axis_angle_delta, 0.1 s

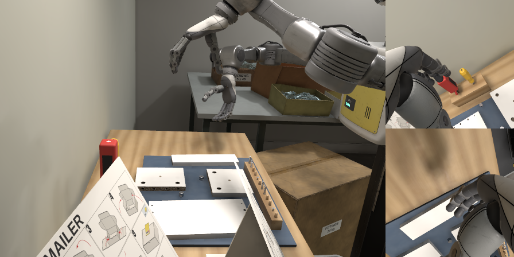R 563 -264 190, 72 51 -47, -56 3 -83, 74, tips 11 6 134, 25 96 135, 6 96 135, -11 97 131. L 671 68 408, 0 0 -100, -100 0 0, 104, tips 9 10 133, 25 -112 135, 6 -113 135, -11 -113 131. Base. Camera 805 1023 590, -13 -93 -35, -99 12 6

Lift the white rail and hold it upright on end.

right position: 0.1 0.8 -1.0; rotation: 0.32 0.53 -0.78 9.6; gripper: 7.5; thumb: 0.0 0.0 0.0; index: 0.0 0.0 0.0; middle: 0.0 0.0 0.0; ring: 0.0 0.0 0.0
left position: 0.0 0.0 0.0
base: 0.0 0.0 0.0
